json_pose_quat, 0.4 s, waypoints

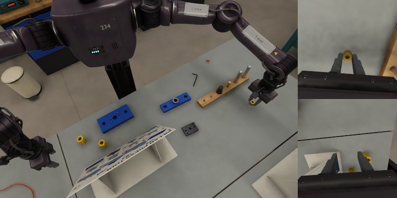R 478 -312 169, 0 0 -100, -95 -30 0, 52. L 401 671 57, 0 1 -100, -95 -30 0, 24. Base. Camera 733 101 856, -53 5 -85, 22 97 -9
{"right": {"position": [0.478, -0.312, 0.169], "rotation": [0.000, -0.806, 0.592, 0.000], "gripper": 0.052}, "left": {"position": [0.401, 0.671, 0.057], "rotation": [0.003, -0.807, 0.591, 0.004], "gripper": 0.024}, "base": [0.000, 0.000, 0.000]}

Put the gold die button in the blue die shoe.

{"right": {"position": [0.479, -0.312, 0.168]}, "left": {"position": [0.379, 0.534, 0.082], "rotation": [0.001, -0.806, 0.591, 0.003], "gripper": 0.000}}
